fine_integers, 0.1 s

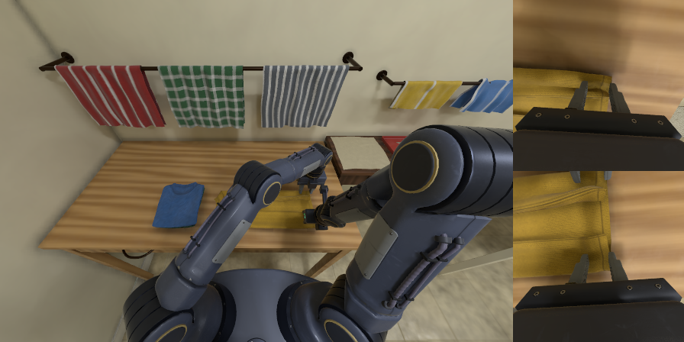R 357 -224 856, 34 0 -94, 0 -100 0, 34. L 495 -225 857, 0 0 -100, -1 -100 0, 37. Base. Head 0 49. Camera 51 -2 1502, 66 0 -75, 0 -100 0
35712,-22411,85600,30929,-45,5438,3421,49537,-22528,85653,31410,-109,-18,3705,0,0,0,2,8512

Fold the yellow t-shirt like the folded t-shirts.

35609,-22299,84931,30925,-51,5436,3421,49630,-22421,84961,31409,-106,-13,3705,11,-7,-2,-19,8506
